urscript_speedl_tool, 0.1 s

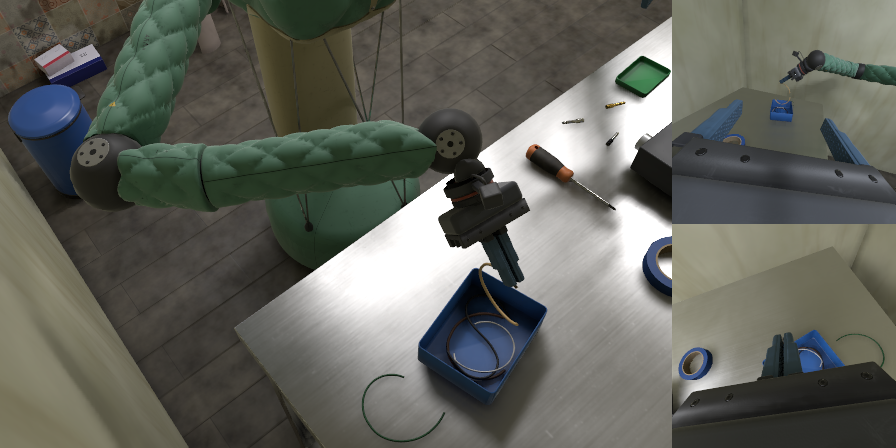R 182 791 436, 39 64 -65, -86 0 -52, 3. L 506 690 854, -61 7 -79, -78 11 62, 110. Camera 1869, -7 83 56, 100 8 0

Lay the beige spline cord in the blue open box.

speedl(in_tool([-0.132, -0.005, 0.098, 0.00, 0.00, 0.00]), a=5) # right
rq_move(255) # right
speedl(in_tool([0.000, 0.000, 0.000, 0.00, 0.00, 0.00]), a=5) # left
rq_move(0) # left
